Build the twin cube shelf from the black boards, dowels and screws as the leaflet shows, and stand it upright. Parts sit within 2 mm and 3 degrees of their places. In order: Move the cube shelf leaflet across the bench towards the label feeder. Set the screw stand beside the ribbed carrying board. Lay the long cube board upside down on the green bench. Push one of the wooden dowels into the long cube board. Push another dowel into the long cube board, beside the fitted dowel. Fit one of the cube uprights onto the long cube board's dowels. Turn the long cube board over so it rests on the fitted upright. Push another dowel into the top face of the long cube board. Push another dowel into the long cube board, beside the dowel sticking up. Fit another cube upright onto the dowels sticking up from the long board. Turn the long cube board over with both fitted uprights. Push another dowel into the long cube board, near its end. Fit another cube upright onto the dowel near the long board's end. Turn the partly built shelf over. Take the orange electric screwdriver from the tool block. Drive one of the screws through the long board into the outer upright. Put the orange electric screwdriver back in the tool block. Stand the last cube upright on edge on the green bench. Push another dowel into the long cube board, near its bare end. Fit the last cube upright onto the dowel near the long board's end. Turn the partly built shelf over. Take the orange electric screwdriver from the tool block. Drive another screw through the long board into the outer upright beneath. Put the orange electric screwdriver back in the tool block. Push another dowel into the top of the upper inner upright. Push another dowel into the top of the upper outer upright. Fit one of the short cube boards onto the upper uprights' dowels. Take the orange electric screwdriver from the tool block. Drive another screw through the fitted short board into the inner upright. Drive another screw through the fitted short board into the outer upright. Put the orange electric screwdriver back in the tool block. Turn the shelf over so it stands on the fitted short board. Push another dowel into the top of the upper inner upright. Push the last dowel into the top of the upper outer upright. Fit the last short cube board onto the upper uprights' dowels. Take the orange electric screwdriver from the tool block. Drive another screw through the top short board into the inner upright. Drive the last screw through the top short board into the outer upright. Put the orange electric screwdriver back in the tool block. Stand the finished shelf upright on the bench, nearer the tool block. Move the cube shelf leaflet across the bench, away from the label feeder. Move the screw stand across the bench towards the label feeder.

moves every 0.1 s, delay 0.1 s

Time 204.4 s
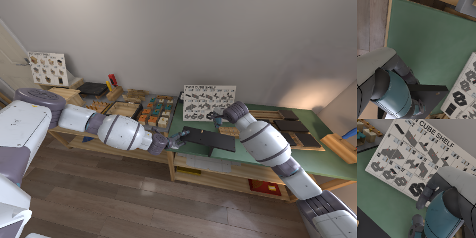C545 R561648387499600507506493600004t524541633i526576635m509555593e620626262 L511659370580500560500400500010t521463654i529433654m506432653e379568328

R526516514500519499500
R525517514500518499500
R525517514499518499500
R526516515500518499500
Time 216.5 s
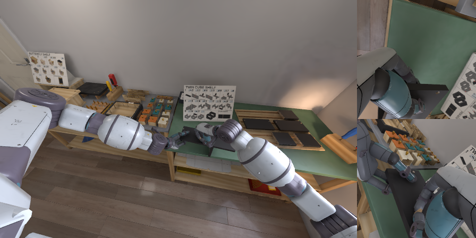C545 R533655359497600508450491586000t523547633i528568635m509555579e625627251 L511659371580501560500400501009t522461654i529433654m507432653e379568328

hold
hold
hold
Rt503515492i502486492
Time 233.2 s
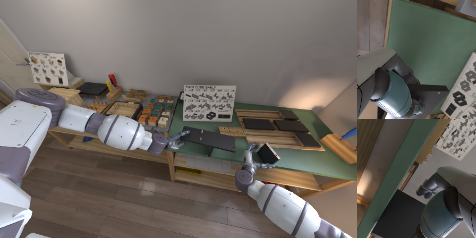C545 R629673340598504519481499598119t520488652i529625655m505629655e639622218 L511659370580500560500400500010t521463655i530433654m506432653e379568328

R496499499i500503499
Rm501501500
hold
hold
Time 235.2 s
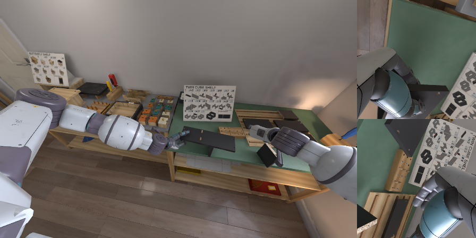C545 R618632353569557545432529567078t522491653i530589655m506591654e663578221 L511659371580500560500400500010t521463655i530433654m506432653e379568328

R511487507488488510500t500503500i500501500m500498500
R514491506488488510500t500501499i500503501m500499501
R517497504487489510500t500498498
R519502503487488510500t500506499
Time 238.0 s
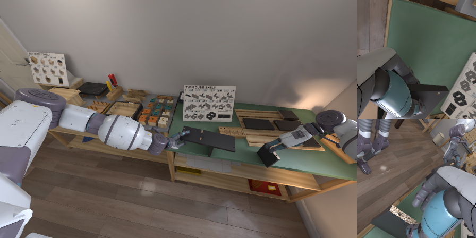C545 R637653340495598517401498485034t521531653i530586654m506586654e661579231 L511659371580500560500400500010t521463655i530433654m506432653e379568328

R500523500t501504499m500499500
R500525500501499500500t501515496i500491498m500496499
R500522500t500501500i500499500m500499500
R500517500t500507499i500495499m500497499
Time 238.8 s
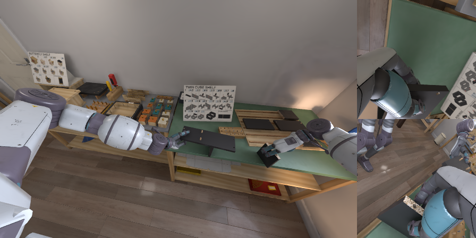C545 R637665340495598518401498483027t521535653i530582654m506583655e659584233 L511659371580500560500400500010t521463655i530433654m506432653e379568328

hold
hold
Rt501502500i500499500m500498500
Rt501505500i500495500m500495500
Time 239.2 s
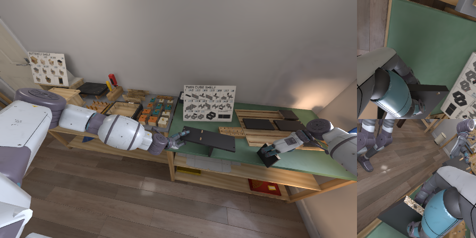C545 R637665340495598518401498483029t521534653i530582655m506583655e659584233 L511659371580500560500400500010t521463655i530433654m506432653e379568328

Rm500494500
Rt500505500i500495500m500494500
Rt500504500i500495500m500494500
Rt500504500i500495500m500494500
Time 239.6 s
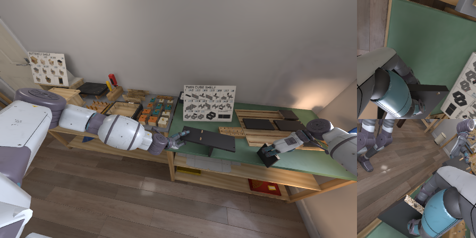C545 R637665340495598518401498483016t522539653i530576655m506575655e659584233 L511659371580500560500400500010t521463655i530433654m506432653e379568328

Rt500504500i500495500m500494500
Rt500499500i500494500m500499499
Ri500494500
Rt500508498i500496498m500497498
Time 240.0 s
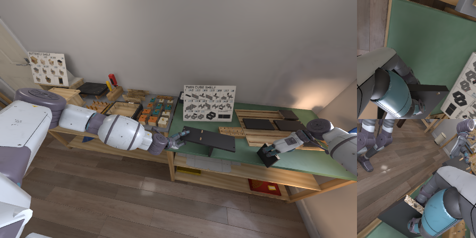C545 R637665340495598518401498483013t522538654i530571655m506573654e659584233 L511659371580500560500400500010t521463655i530433654m506432653e379568328

Rt501517496i500494497m500494499
Rt502523493i500491495m500492498
Rt502520494i500489496
Ri499488496m500492497
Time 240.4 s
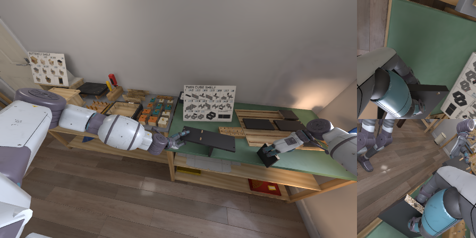C545 R637665340495598518401498483010t522542653i530572654m506572655e659584233 L511659371580500560500400500010t521463655i530433654m506432653e379568328

hold
hold
R501498500
R500494500
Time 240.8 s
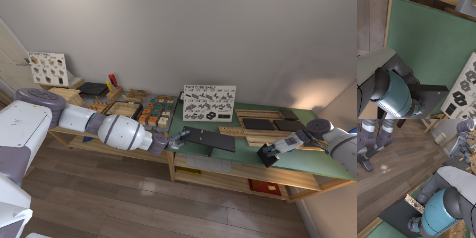C545 R637665340495598518401498483010t522541653i529572655m505571655e659584233 L511659371580500560500400500010t521463655i530433654m506432653e379568328

R500487501
R499481501
R495473501500501500500
R488468502e505486497
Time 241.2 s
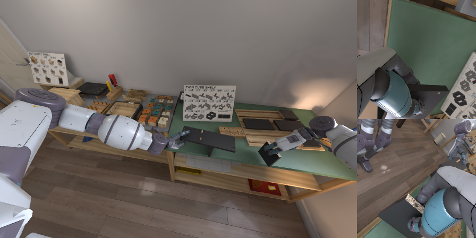C545 R637658340496598518401499484010t522541653i529572655m505571655e660581231 L511659371580500560500400500010t521463655i530433654m506432653e379568328

R478465505500503500500
R470465507499504500500
R462467509499504500500
R458468510500505501500
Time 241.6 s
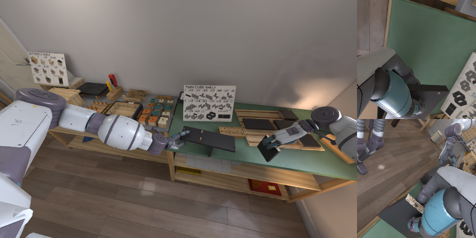C545 R625644343497598517401499489010t522541653i529572655m505571655e662577232 L511659371580500560500400500010t521463655i530433654m506432653e379568328

R456470510501505501500
R456470510501505501500e500496509
R456472510500505500500e498497512
R455474510500506500500e497500514
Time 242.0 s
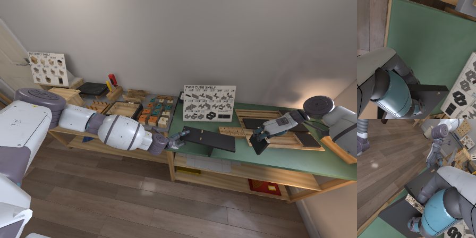C545 R609633346498598518400499495010t522541653i529572655m505571655e661576234 L511659370580500560500400500010t521463655i530433654m506432653e379568328

R454474511501506501500t500519493m501492496e495502517
R453477510500505501500e494504519
R453478511501505501500e493504521
R452480511501506501500e492505523
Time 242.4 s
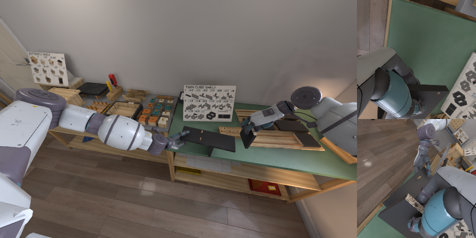C545 R588622352500598518400499504010t522541653i529572655m506571654e659577243 L511659371580500560500400500010t521463655i530433654m506432653e379568328

R451485511500506501500e490507525
R450485511500506500500e488507528
R450487511501506500500e486507529
R451491511501506500500e485508529
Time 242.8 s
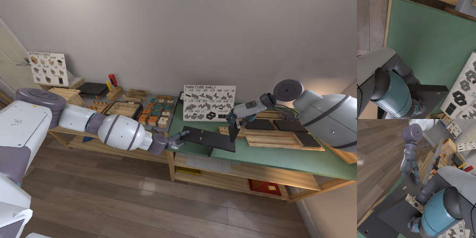C545 R571616356502598518401499512010t522541653i529572655m506571654e656579252 L511659371580500560500400500010t521463655i530433654m506432653e379568328

R450493511501506501500e483508531
R449493512501506501500
R449497511501506500500
R450499511501506500500
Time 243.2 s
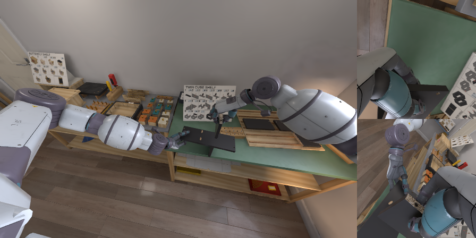C545 R550614360503598518402499521010t522541653i529572655m506571654e648582265 L511659371580500560500400500010t521463655i530433654m506432653e379568328

R458504509500505500500
R468509507501504501500
R481513504501502501500
R491513501
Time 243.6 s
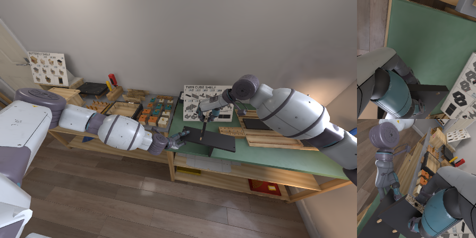C545 R534616364504598518404499527010t522541653i529572655m506571654e640587276 L511659370580500560500400500010t521463655i530433654m506432653e379568327

R498508500
R500504500
R500502500
hold
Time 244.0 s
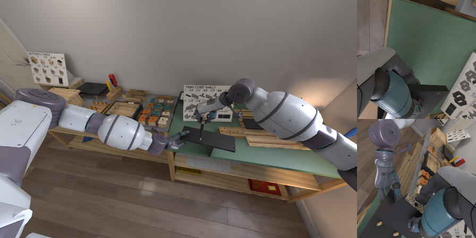C545 R532619364504598519404498527010t522541653i529572655m506571654e638589277 L511659371580500560500400500010t521463655i530433654m506432653e379568328

hold
hold
R501503499500499500500t499519494
R502508498501498500500
R502511498501498500500
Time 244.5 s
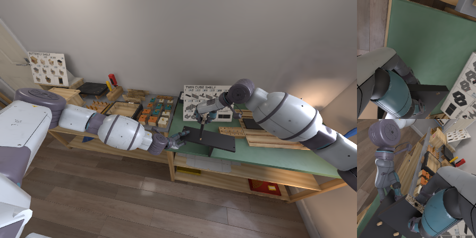C545 R533620364504598519404498526010t522541653i529571655m506571654e638590276 L511659371580500560500400500010t521463655i530433654m506432653e379568328

R502510498501497501500
R501507499
R501505499
hold
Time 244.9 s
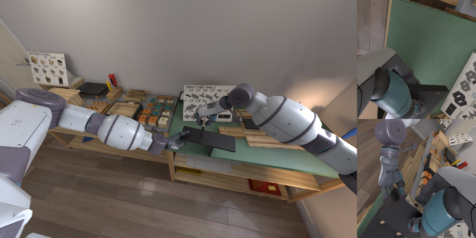C545 R533624364502598520403497523010t521541653i529571655m506571654e639591274 L511659371580500560500400500010t521463655i530433654m506432653e379568328

R500500500
hold
hold
R500500500
R500501501 L500501500
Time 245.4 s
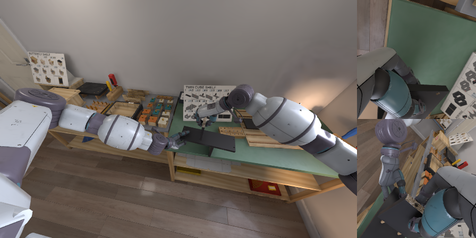C545 R533624364502598520403497523010t521541653i529571655m506571654e639591274 L511659371580500560500400500010t521463655i530433654m506432653e379568328

R500503501
R500504500
R500504499
R500503500e501497500
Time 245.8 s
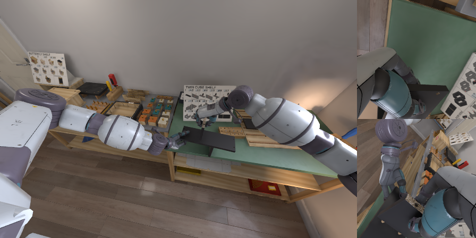C545 R533626364502598520403497523010t521541653i529571655m506571654e639592274 L511659371580500560500400500010t521463655i530433654m506432653e379568327

R500504500
R500504500 L500499500
R500507499500499500500 L500499500
R501507500m501491496 L501498500
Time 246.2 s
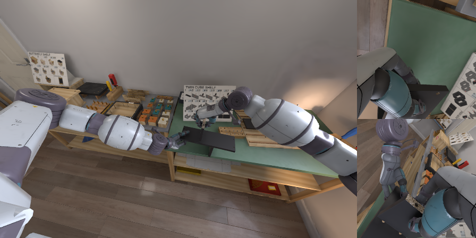C545 R533627364502598520403497523010t521541653i529571655m506571654e639592274 L511659371580500560500400500010t521462655i530433654m506432654e379568328

R501507500 L501498500
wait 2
Rt500523493i500486495m500490495 Lt501480494i499514494m501507497
Rt502535486i500478491m500486493 Lt503468488i499522489m501511494
R501508500t503539483i500475489m501484492 Lt504458482i499528485m501514492
R501510500t503539482i499475488 L500498500i499529485m501515492
R501512500m501484491 L500497501
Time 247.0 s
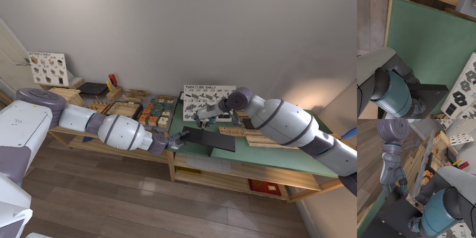C545 R533628364502598520403497523009t521542653i529571654m506570654e639592274 L511659371580500560500400501008t522461654i530432654m506432653e379568328

R501514500
R501516499t504540482i491476489m499486494 L501496502
R501517499
Ri488478490
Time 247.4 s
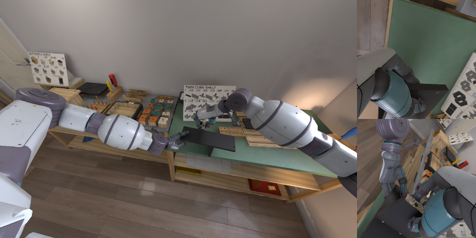C545 R533629365502598521403497524008t522541653i540569654m506569653e639593274 L511659371580501560500400501008t521460654i530432654m506431654e379567328

R501516499
R502515500
Ri503474488
hold
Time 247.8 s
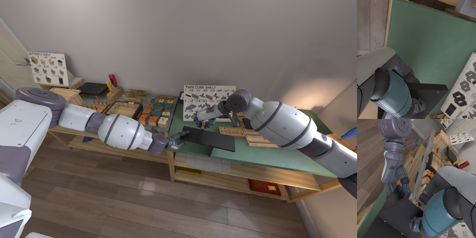C545 R533630364502598521403497523008t519542652i524571654m504571654e639593274 L511659371580501560500400501008t521460654i530432654m506431654e379567328

hold
hold
R500509499
R500506499 L501498501
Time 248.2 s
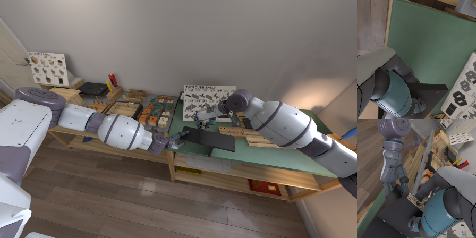C545 R533630365502598521403497524008t522542653i536570654m505570654e639593274 L511659371580501560500400501008t521460654i530432654m506431654e379567328

R500503499 L500500501
R500501498 L500501501
R499500498
hold
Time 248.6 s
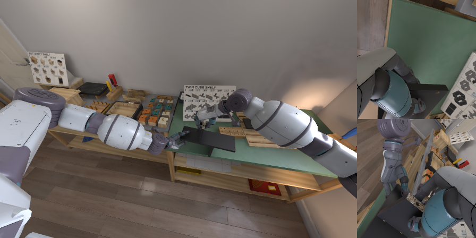C545 R533629364502598521403497524008t522542653i536570654m505570654e639593273 L511658370580500560500400500008t521460654i530432654m506431654e379567328

R499501499
hold
R499502499499499500500t503531488i493480491m502490495 Lt504463485i499527486m501513493
Rt501511497i497494498m501496499 Lt503469489i499523490m500511495
Rt500499500i501500500m499500500 Lt502475492i499520492m500509496
R499501499i504500500m499500500 Lt502478493i500517493m500508496
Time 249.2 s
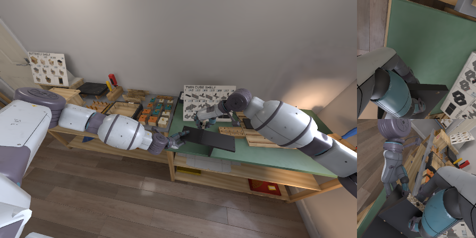C545 R533629364502598520403498523010t521541653i533571655m505571655e638593274 L511658371580500560500400500009t521461654i529432654m506431654e379567328

Rt501500500i502500500m500501500 Lt502480494i500515494m501509496
Rt501500500i501501500 Lt502481494i500514494m500508496
Rt501498499i501503499m500503499 Lt501482495i499513495m500507497
Rt501495499i500508499m500508499 Lt501482495i500512495
Rt500491500i498511500m500511500 Lt501483495i500511495
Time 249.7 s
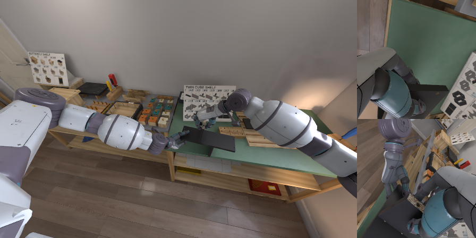C545 R533630364502598520403498523016t522538653i537574654m505573654e638593274 L511659371580500560500400500010t521462654i529433654m506432653e379567328

Rt499490500i496512500m501513500 Li500512495m500506497
Rt499490500i497511500m501512500
Rt499491500i496510500m501511500
Ri497507500 Lt502484496
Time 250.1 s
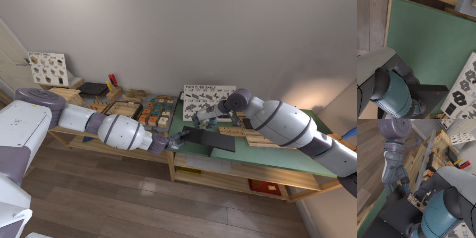C545 R533630364502598520403498523038t522528653i533586654m505586654e638593274 L511659371580500560500400500010t521462654i530433654m506432653e379568328

Rt500497500 Li500511496
hold
Ri499500500
Rt500500501
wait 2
R500498500
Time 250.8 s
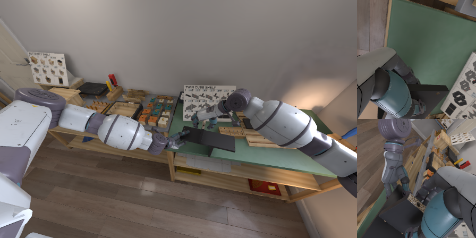C545 R533630364502598520403498523051t521522653i530593654m506593655e638593274 L511659371580500560500400500010t521462654i530433654m506432653e379568328

R500494500
R500486500
R500478500
R501468501501501500500
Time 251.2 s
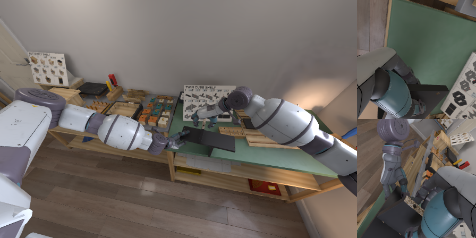C545 R533626364502598520403498523051t521522654i530593654m506593655e638592274 L511659371580500560500400500010t521462654i530433654m506432653e379568328

R503462502503501501500
R507456505506503502500
R510455507509504502500
R514455510513505503500e515484488
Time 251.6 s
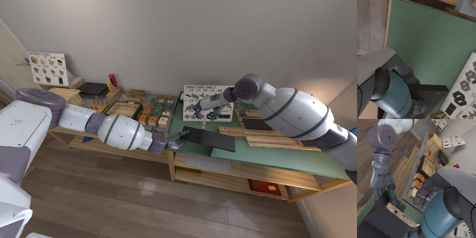C545 R535610365501597526403495525051t521522654i530593654m506593655e640587275 L511659371580500560500400500010t521462654i530433654m506432653e379568328

R518457511516506505500
R520458512517506506500
R521460511517505507500
R523462511517504508500
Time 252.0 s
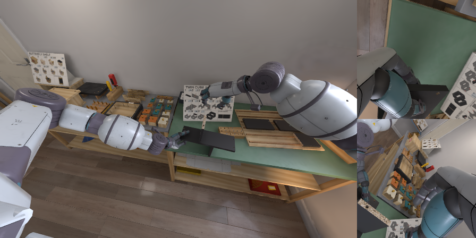C545 R542591371498589546406482531051t521522654i530593654m506593655e646582269 L511659371580500560500400500010t521462654i530433654m506432653e379568328

R524465510516504510500
R525471507515504512500
R525477504514503513500
R523488500512503515500
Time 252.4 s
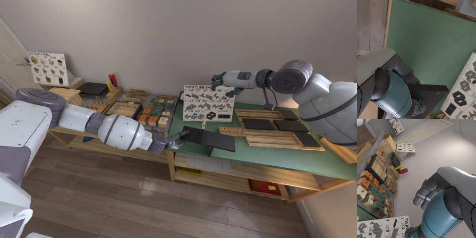C545 R553576375488574566413459529051t521522654i530593654m506593655e654581254 L511659371580500560500400500010t521462654i530433654m506432653e379568328

R520498496511504516500
R515510492510506516500
R511518489509507516500
R505522487507506513500e501520466
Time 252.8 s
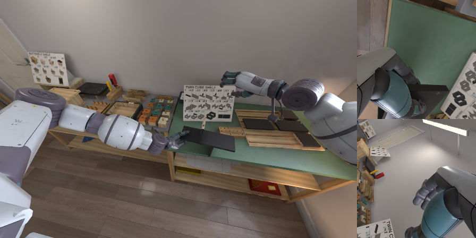C545 R559577373478560577427438528051t521522654i530593654m506593655e657586238 L511659371580500560500400500010t521462654i530433654m506432653e379568328

R501522488506505510500e495528472
R498521489505505509500e486541475
R498523489505506508500
R497524488505506508500
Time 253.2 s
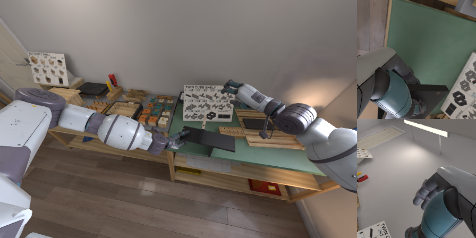C545 R559585368476551582438426528051t521522654i530593654m506593655e653601227 L511659371580500560500400500010t521462654i530433654m506432653e379568328

R496526487505507507500
R495526487505507507500
R492531485506508508500
R490536483507510509500
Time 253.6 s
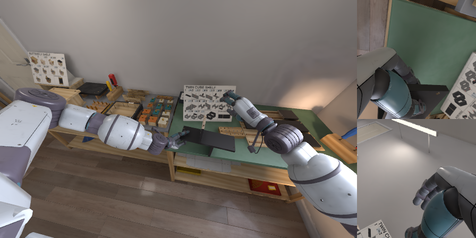C545 R557594364478544587448419527051t521522654i530593654m506593655e642619218 L511659371580500560500400500010t521462654i530433654m506432653e379568328

R488541480507511510500
R486543479508512509500
R484546478509513509500
R482550477509514510500
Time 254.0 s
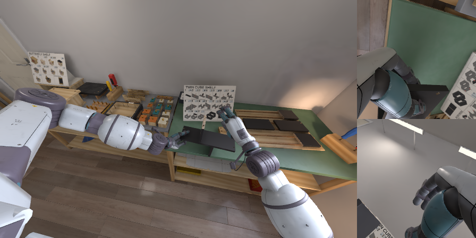C545 R553610356487532594463410525051t521522654i530593654m506593655e613644199 L511659371580500560500400500010t521463654i530433654m506432653e379568328

R480551476510514510500
R479551476510514509500
R478551477511514509500
R478551478511514509500e430506477
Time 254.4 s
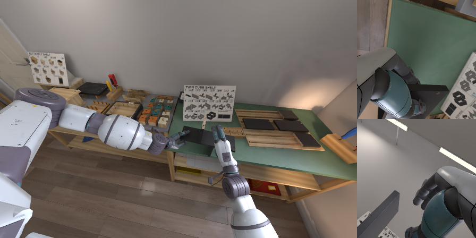C545 R546629346502517599480403517051t521522654i530593654m506593655e577656179 L511659371580500560500400500010t521462654i530433654m506432653e379568328

R478551479510514509500e437503486
R478549481510514508500e450502495
R481543487509513507500e470503507
R487535496507510506500e488505516
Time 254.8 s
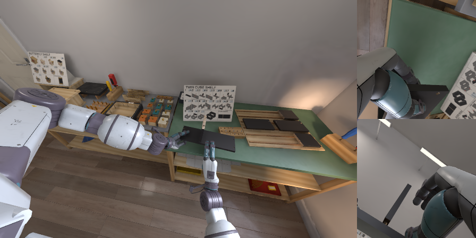C545 R539649337520503598494400504051t521522654i530593654m506593655e552657172 L511659371580500560500400500010t521462654i530433654m506432653e379568328

R494524505505507504500e498506521
R500512512e504506520
R502505513e509505516
R502502509e511503510
